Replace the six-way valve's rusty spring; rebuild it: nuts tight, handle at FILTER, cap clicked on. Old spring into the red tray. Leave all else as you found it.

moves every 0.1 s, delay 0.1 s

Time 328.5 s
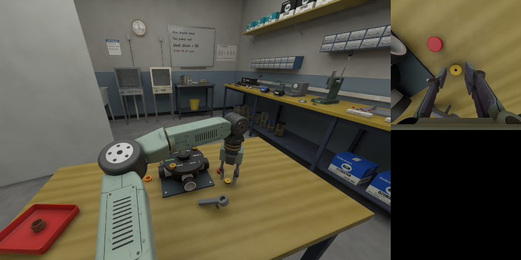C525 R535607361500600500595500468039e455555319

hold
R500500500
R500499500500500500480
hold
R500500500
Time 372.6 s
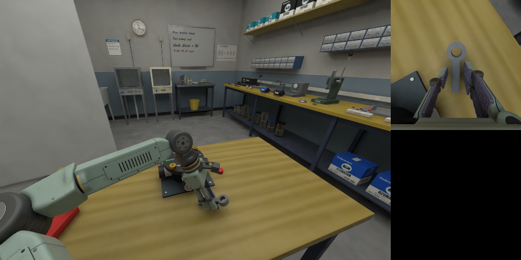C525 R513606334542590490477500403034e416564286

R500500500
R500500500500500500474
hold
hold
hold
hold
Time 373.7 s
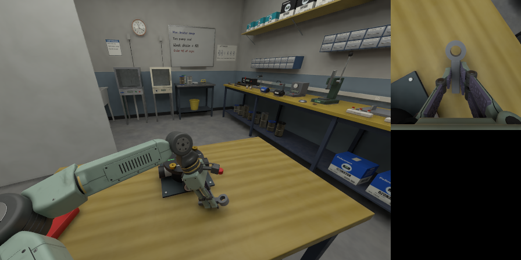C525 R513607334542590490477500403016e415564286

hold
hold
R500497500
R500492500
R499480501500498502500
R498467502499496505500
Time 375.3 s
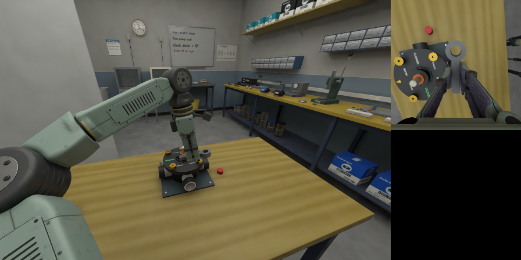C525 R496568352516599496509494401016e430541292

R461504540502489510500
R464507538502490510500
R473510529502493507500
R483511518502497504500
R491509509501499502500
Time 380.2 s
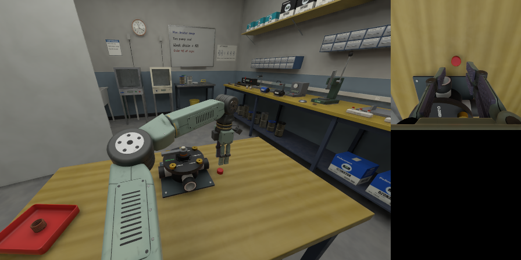C525 R529595378500600500528500404044e462548319

R500513500
hold
hold
hold
R500507500
R500513500
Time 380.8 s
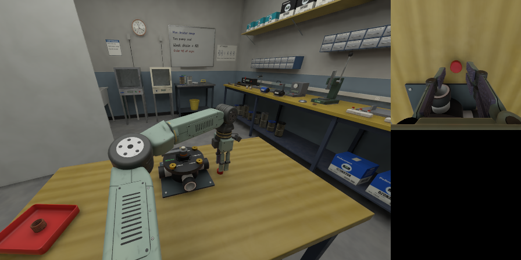C525 R530602378500600500528500404044e461551320

R500516500
R500513500
R500511500
R500510500
R500507500
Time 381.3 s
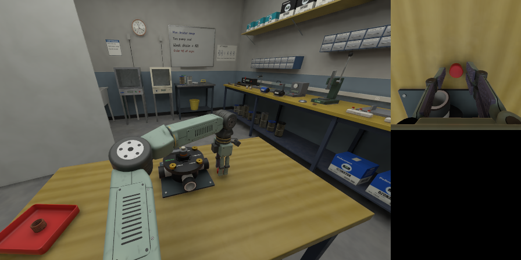C525 R530609378500600500528500404044e460553321

hold
hold
R500500500500500500473
hold
hold
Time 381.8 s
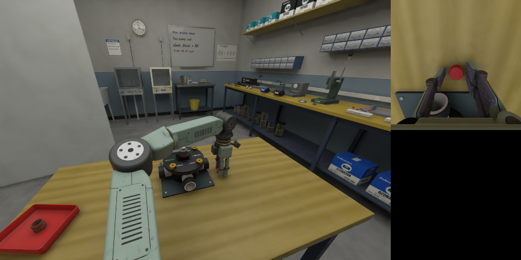C525 R530610378500600500528500404043e460554321

hold
hold
hold
hold
hold
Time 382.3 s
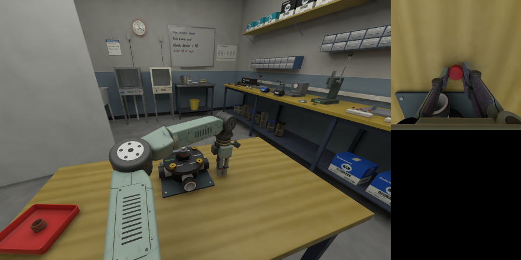C525 R530610378500600500528500404028e460554321

hold
hold
R500497500
R500491500
R499477500
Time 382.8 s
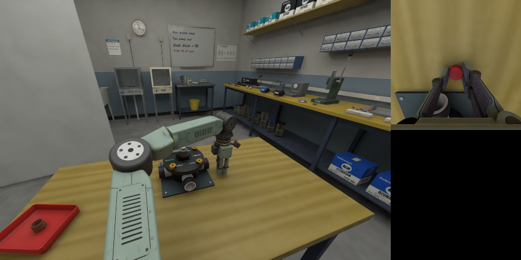C525 R530610378500600500528500404027e460554321

R498463500
R496450500
R493445500
R488442499
R481445499
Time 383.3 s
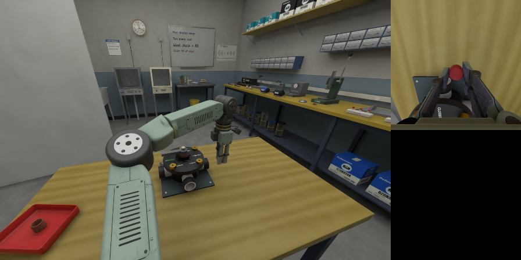C525 R528590378500600500528500404027e462546318

R470452499
R461461498
R451476498
R445489498500499500500
R442500498
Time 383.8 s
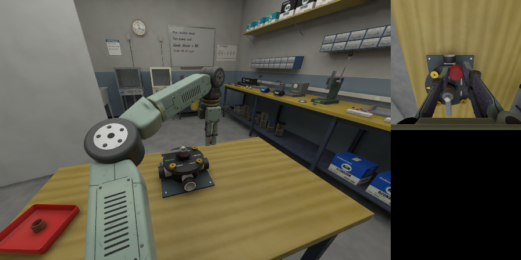C525 R512568377500600500528500404027e457537311

R445505497e469501481
R458509498
R472510499
R488508500
R496503500
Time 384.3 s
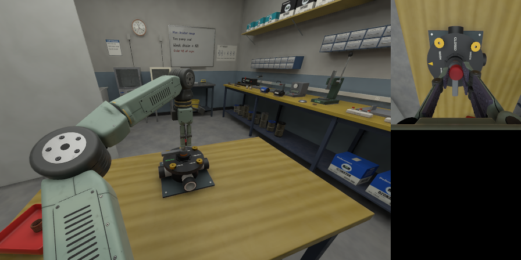C525 R488570376501600500529500404027e443539303

hold
hold
R501503500
R501505500
R500507500
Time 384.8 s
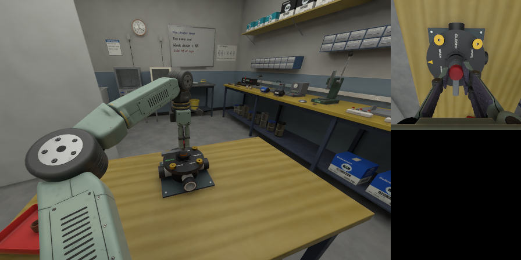C525 R487572376500600500529500404027e442539303

R500508500
R500507500
R500505500
hold
R500501500
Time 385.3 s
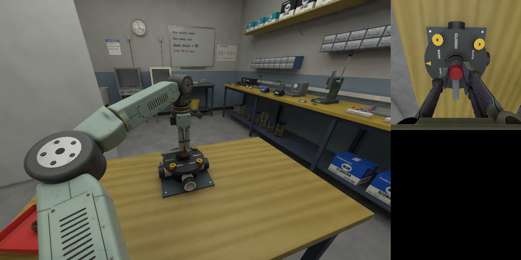C525 R487575376500600500529500404027e441540303

hold
hold
R500503500
R500505500
R500507500
R500507500
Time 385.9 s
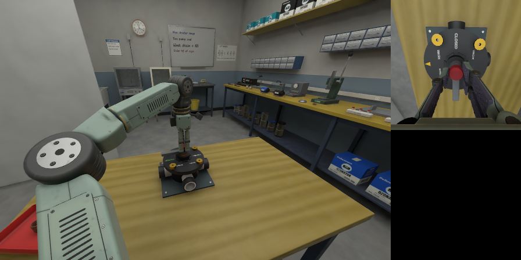C525 R487576376500600500529500404027e441541303

R500510500
R500513500
R500515500
R500517500
hold
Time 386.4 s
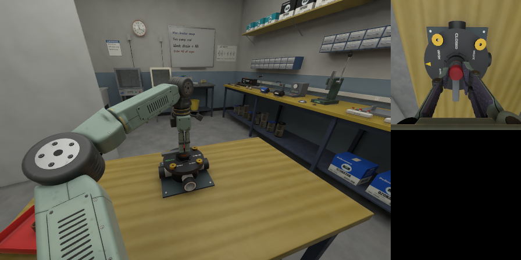C525 R487576377500600502529502404027e440541303

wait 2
R500513500
R500509500
R500505500
R500502500
R500501500
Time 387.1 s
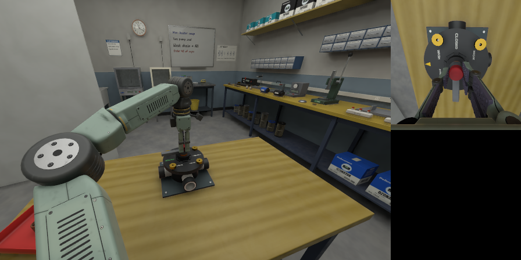C525 R487576376500600502529502404027e440541302

R500500500
R500499500
hold
R500499500
hold
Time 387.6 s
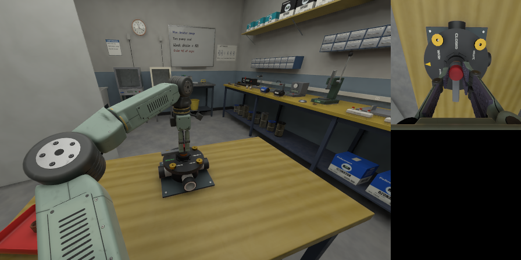C525 R487576376500600500529500404027e440541302

hold
R500499499500500500520
hold
hold
hold
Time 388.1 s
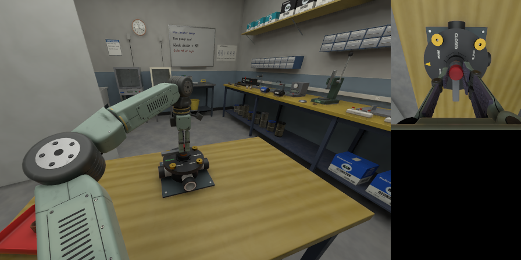C525 R487576376500600501529500404031e440541302

hold
hold
R500496500
R500487500
R500476498
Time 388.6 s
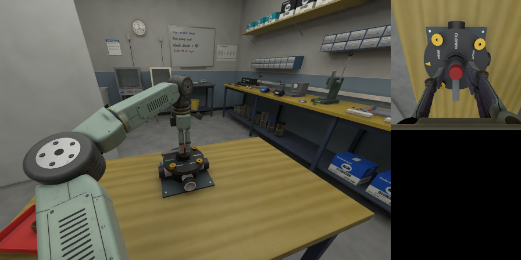C525 R487575376500600500529500404047e441541302

R501467493
R501465483
R501469472
R501478467
R501488471
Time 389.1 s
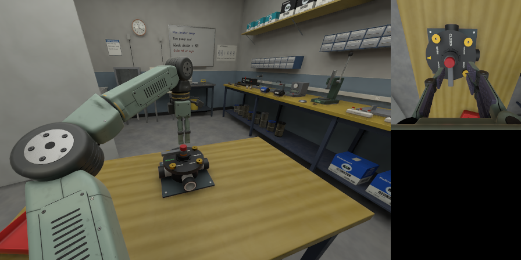C525 R487562371500600500529500404047e442534298

R501495481
R500499492
R500500498499500500500
R500501500
hold
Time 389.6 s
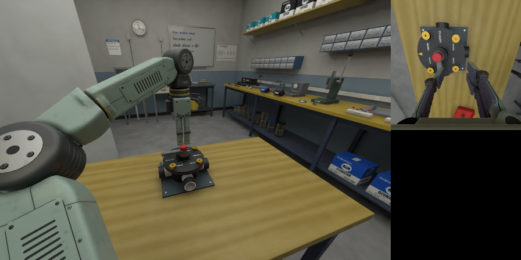C525 R487557361500600500529500404047e439532293

hold
hold
hold
hold
hold
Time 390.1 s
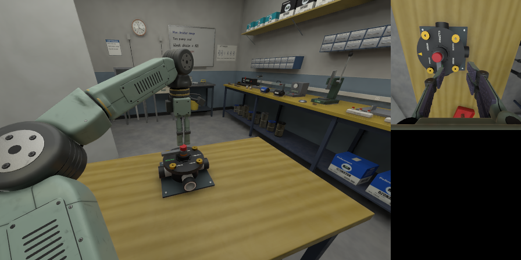C525 R487557361500600500529500404047e439532293

hold
hold
hold
hold
hold
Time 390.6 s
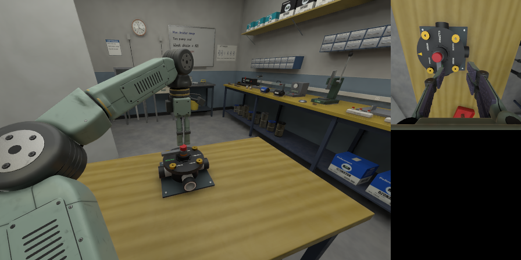C525 R487557361500600500529500404047e439532293

done
